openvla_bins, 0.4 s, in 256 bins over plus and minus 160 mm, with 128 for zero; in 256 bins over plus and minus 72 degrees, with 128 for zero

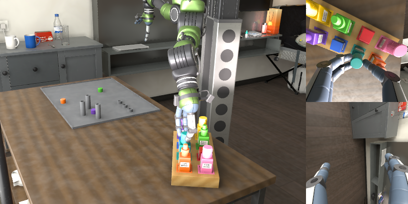R -72 -461 2154, -34 52 78, -39 -84 39, 126, tips 0 -75 146, 12 74 147, -12 74 147. L 100 100 1028, -2 92 39, 25 38 -89, 22, tips 0 21 144, 12 -19 146, -12 -18 146. Base. Camera 574, 2 -93 -36

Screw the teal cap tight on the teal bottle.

128 128 128 128 128 128 255 128 128 128 128 128 128 128 128 128 128 128 129 129 52 98 60 128 130 128 128 124 128 128 124 128 128 128 128
